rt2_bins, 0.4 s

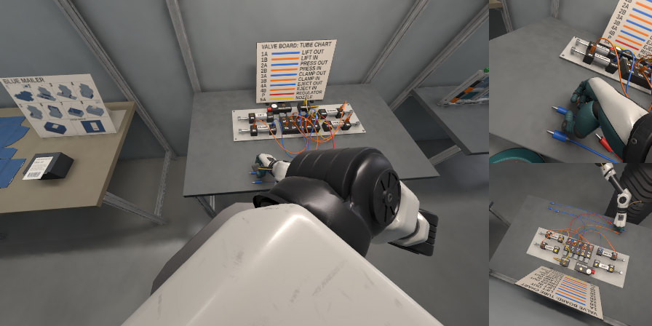R 243 -335 25, 23 26 -94, 75 -66 0, 10, tips 17 29 106, 18 65 108, 6 44 74, -10 40 66, -21 39 59. Base. Head -45 60. Camera 36 -51 695, 35 -35 -87, -71 -71 0

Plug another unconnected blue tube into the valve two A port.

0 128 129 128 128 128 128 228 128 128 128 128 128 128 128 128 128 128 128 128 128 128 128 128 128 128 128 128
